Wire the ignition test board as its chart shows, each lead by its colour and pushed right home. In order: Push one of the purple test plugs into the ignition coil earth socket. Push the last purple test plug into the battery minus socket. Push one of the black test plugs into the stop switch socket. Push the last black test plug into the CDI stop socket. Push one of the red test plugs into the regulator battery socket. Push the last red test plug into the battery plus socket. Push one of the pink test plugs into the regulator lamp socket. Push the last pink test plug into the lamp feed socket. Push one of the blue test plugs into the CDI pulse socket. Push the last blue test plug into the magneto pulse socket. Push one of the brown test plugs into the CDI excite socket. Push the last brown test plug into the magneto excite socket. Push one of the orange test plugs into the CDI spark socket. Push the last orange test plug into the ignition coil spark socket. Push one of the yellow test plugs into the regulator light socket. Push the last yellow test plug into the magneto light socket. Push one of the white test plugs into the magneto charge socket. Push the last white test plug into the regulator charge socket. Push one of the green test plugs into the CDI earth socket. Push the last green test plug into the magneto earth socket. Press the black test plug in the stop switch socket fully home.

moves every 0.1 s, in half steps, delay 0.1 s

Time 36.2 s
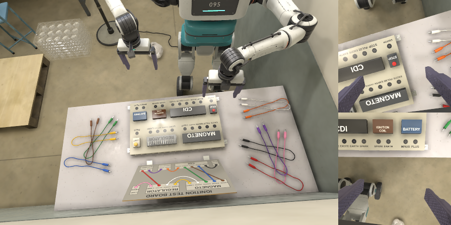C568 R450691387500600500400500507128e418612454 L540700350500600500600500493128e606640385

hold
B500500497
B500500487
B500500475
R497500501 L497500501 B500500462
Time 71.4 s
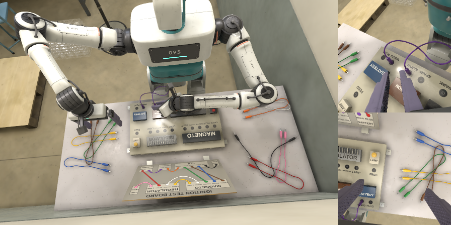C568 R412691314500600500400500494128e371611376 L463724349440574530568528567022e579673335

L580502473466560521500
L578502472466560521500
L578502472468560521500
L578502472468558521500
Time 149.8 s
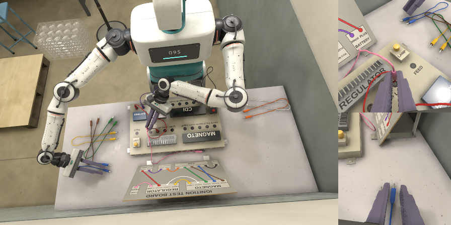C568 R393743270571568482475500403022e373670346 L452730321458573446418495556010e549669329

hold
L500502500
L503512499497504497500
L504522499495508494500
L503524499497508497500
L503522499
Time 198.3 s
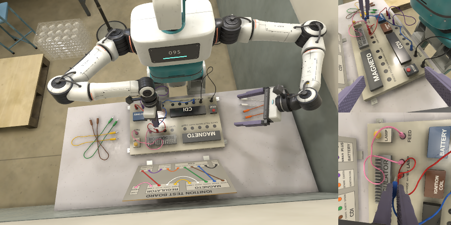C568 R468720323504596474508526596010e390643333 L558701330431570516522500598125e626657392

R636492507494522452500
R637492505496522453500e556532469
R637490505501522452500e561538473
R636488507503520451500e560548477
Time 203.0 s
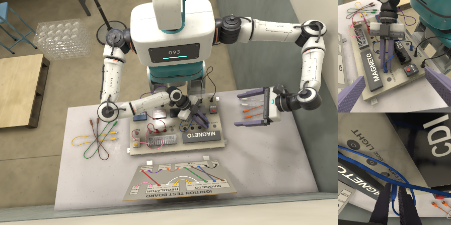C568 R528743327559572465552500586021e418681325 L558701331431570515522500598125e626657392

R499496502
R490482505
R481464507
R469438505503502503500
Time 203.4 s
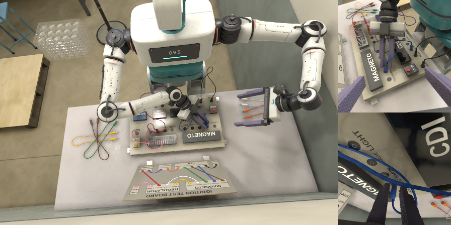C568 R527740327559573465551499586021e418681325 L558701330431570516522500598125e626657392

R458418501508502507500e466426489
R435416492515502511500e444410497
R414430486522502515500e423408511
R395462481527502521500
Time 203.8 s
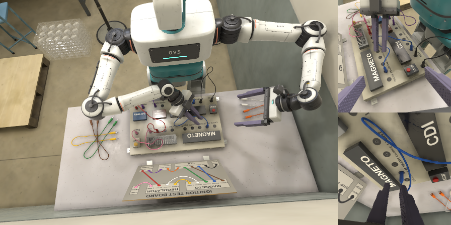C568 R515724327554579470553496585021e410667324 L558701331431570516522500598125e626657392

R379492478532504525500
R373508479535504528500
R371510478535504528500
R370512480533506529500
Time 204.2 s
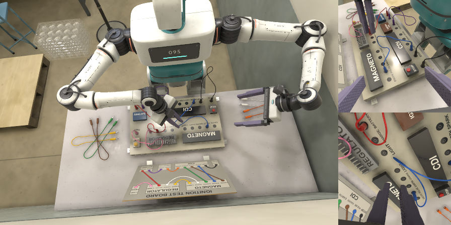C568 R490721322538592489557486581021e391655331 L558701331431570515522500598125e626656392

R368512479532508531500
R367510477532506533500
R367510477532506533500e480486517
R366510479530508532500
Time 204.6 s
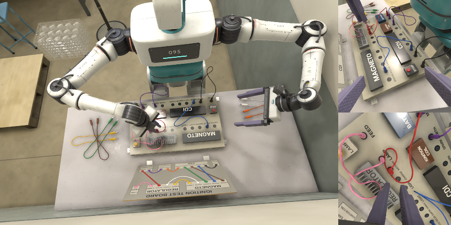C568 R461723318517598511564481574021e381654338 L558701331431570515522500598125e626656392

R366508479529508534500
R366506479528506536500
R367506477528506538500
R367504477526506538500
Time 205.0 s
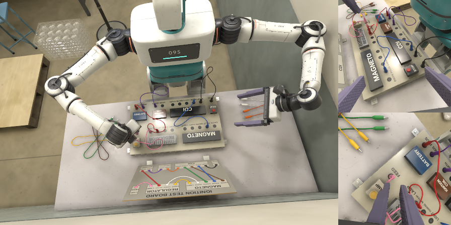C568 R433724313495595531572482567021e379652340 L558701331431570515522500598125e626657392

R367504477526504538500e521480486
R365504476523504539500e535468475
R367500475521504540500e535484475
R375502477520502538500e533506477
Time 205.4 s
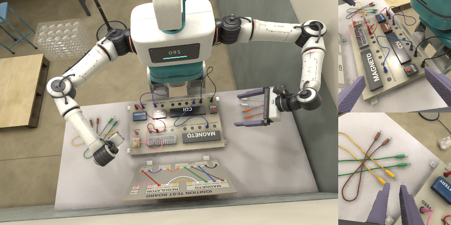C568 R405725308473583549579490561021e383649337 L558701331431570515522500598125e626657392

R389510480519502533500
R423530486513500525500
R454550492506498514500
R478556495502498507500
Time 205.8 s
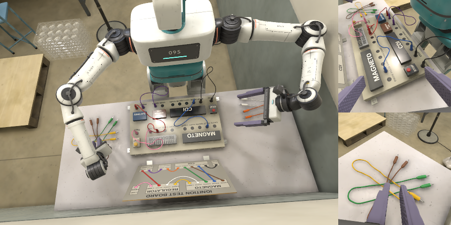C568 R385729305459569559581498559021e390653332 L558701330431570515522500598125e626656392

R492548498
R498530499
hold
hold
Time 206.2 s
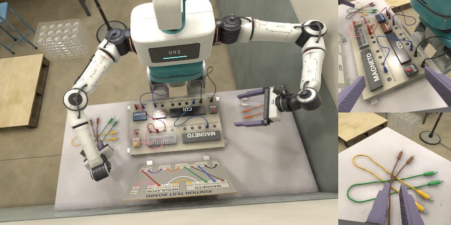C568 R384737305457568559581499559021e393659330 L558701330431570515522500598125e626656392

hold
B500500499
B497500489
B493500472
B490500455
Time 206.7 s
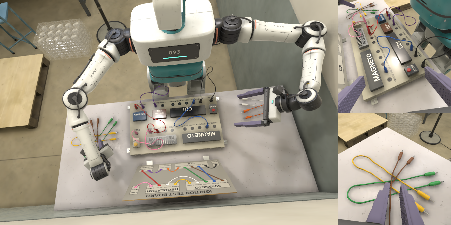C568 R383737306457568559581500558021e392659332 L558701330431570516523500597125e626656391

R497500503 L496498501 B488501445
B487501444
L500500500 B488501451
B492500465
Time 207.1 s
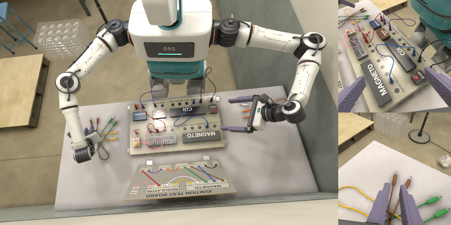C568 R367737329467568565589500545021e380659353 L543701326434570527538500593125e621656375

B497500484
R504500495 L503502499
hold
hold
